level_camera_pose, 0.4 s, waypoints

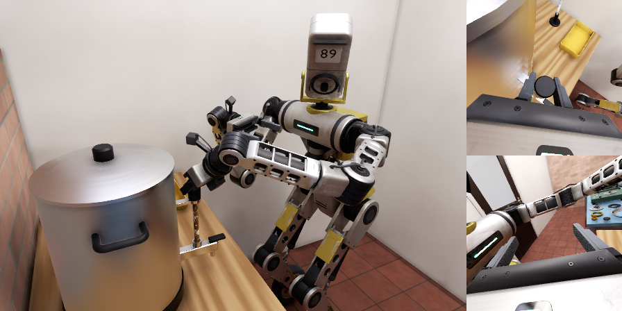R 104 356 997, 77 7 -63, -64 6 -77, 110. L -114 426 776, -54 71 45, 64 0 77, 33. Base. Camera 702, 0 40 92, 100 0 0
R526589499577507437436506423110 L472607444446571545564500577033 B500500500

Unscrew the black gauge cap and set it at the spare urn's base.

L471607442429571502502500600022 B499500500
